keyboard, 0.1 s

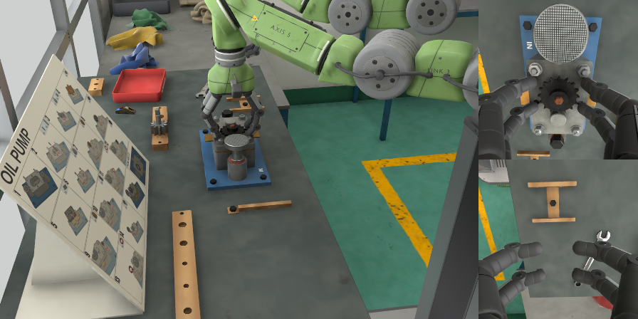R -10 490 1266, 0 100 0, -99 0 -13, 32, tips 18 -24 130, 18 24 130, -18 24 130, -18 -24 130. L -22 521 933, 1 100 0, -99 1 -13, 53, tips 18 35 146, 18 -34 146, -18 -34 146, -18 34 146. Base. Camera 606, -1 54 84, 100 2 0

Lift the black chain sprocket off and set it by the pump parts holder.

L> x3 thumb 0 -3 0 index 0 3 0 middle 0 2 0 ring 0 -2 0
